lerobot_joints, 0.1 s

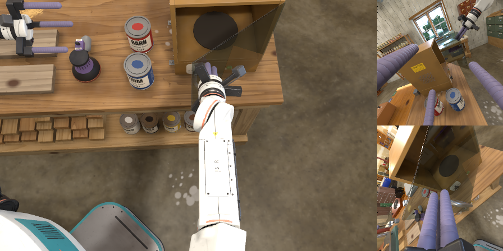R joints 143 19 39 93 139 16 -2, 756 26 1267, 62 55 -56, 64 -77 -5, 9. L joints 139 107 66 117 -28 -50 137, 554 396 1330, 72 -69 -7, -69 -69 -21, 116. Torso joints 791. Camera 380 -232 2102, 24 21 -95, 67 -74 0
{"right_j1.pos": 142.6, "right_j2.pos": 18.9, "right_j3.pos": 39.4, "right_j4.pos": 93.1, "right_j5.pos": 138.8, "right_j6.pos": 15.9, "right_j7.pos": -2.2, "right_grip.pos": 7, "left_j1.pos": 138.8, "left_j2.pos": 107.4, "left_j3.pos": 65.6, "left_j4.pos": 116.8, "left_j5.pos": -28.5, "left_j6.pos": -50.2, "left_j7.pos": 137.1, "left_grip.pos": 100, "t1.pos": 790.8}

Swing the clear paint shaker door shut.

{"right_j1.pos": 142.2, "right_j2.pos": 11.2, "right_j3.pos": 38.7, "right_j4.pos": 89.1, "right_j5.pos": 139.9, "right_j6.pos": 13.8, "right_j7.pos": 4.2, "right_grip.pos": 0, "left_j1.pos": 138.8, "left_j2.pos": 107.4, "left_j3.pos": 65.6, "left_j4.pos": 116.9, "left_j5.pos": -28.5, "left_j6.pos": -50.2, "left_j7.pos": 137.1, "left_grip.pos": 100, "t1.pos": 790.8}
